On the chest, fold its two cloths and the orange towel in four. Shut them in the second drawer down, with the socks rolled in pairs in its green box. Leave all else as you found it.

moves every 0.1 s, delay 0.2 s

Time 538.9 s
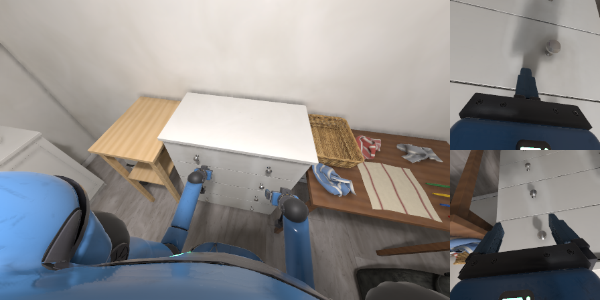C552 R563672320511582556402500519094e556653213 L474705372513575565402500519000e451655256 E511552

hold
hold
hold
L499498494501500500510
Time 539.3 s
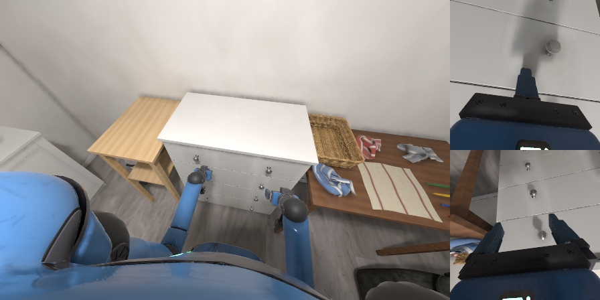C552 R563672320511582556402500519094e556653213 L474705371513575565402500519000e451655255 E511552

L497496485500500499523
L496493476
L495489471499500500540
L495485469498500501500
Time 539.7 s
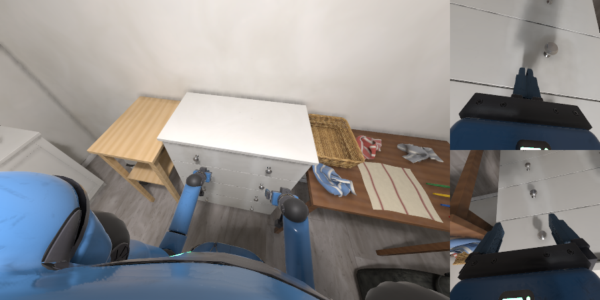C552 R563672320511582556402500519094e556653212 L473703366513575565402501519011e450655251 E511552

L495481470497500501532
L495478473497500500500
L496476475498500500520
L497474477497500501500
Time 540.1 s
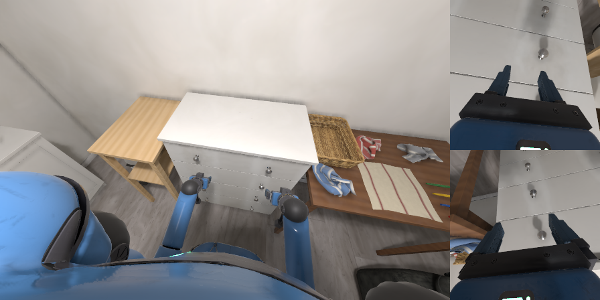C552 R563672320511582556402500519094e556653213 L470694352513577562402501519064e447653237 E511552

L497473478497500501511
L497472481497500501500
L498471483497500501506
L499475487498500500500
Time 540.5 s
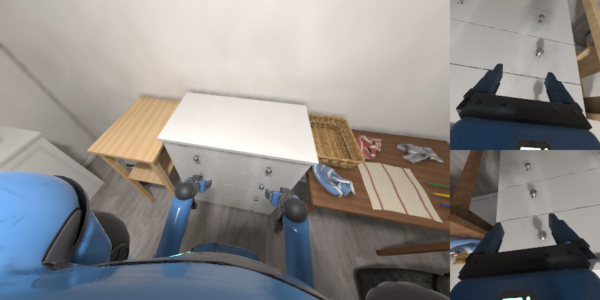C552 R563672320511582556402500519094e556653213 L469684343512579560402500519088e446652232 E511552

L499482492498500500500
R500500500 L499491497
hold
L500500500
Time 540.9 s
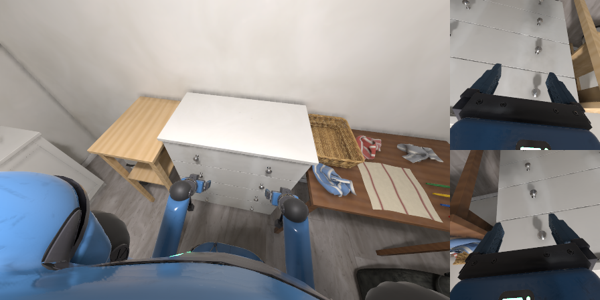C552 R563672320511582556402500519094e556653213 L469674338511581557402500519094e445652230 E511552

hold
hold
hold
hold
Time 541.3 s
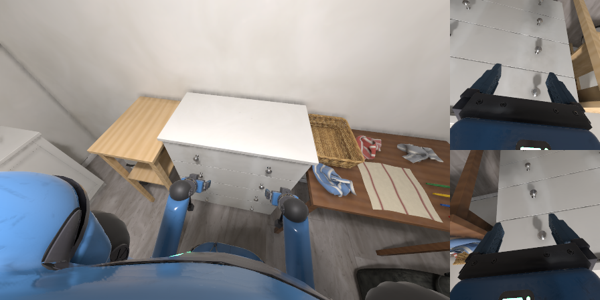C552 R563672320511582556402500519094e556653213 L469674338511581557402500519094e445652230 E511552

hold
hold
hold
hold
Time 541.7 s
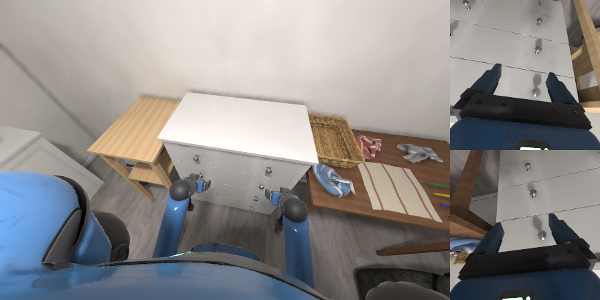C552 R563672320511582556402500519094e556653213 L469674338511581557402500519094e445652230 E511552

done
